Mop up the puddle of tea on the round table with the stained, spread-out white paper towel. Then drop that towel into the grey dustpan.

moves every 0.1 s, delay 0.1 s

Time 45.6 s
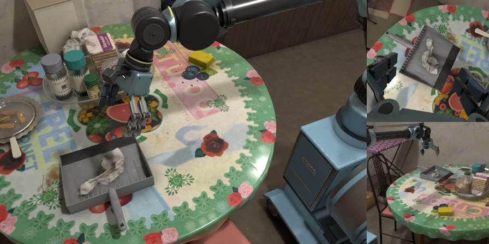C548 R461650389462588471440500580120

hold
hold
hold
hold
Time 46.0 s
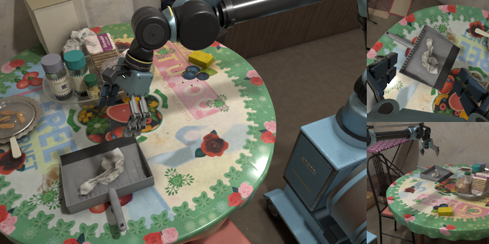C548 R461650389462588471440500580120

hold
hold
hold
hold
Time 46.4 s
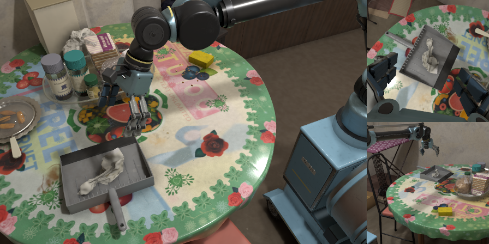C548 R461650389462588471440500580120

hold
hold
hold
hold
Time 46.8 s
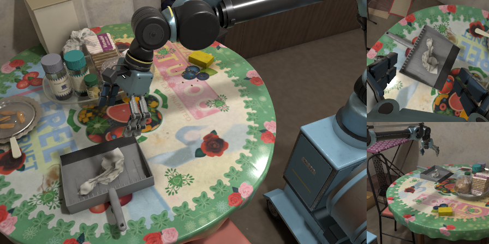C548 R461650389462588471440500580120

hold
hold
hold
hold
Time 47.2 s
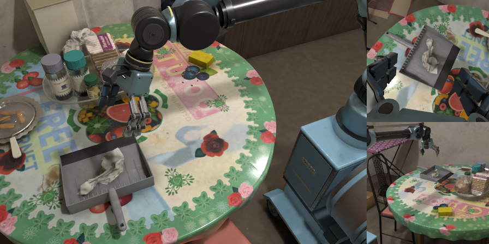C548 R461650389462588471440500580120

done
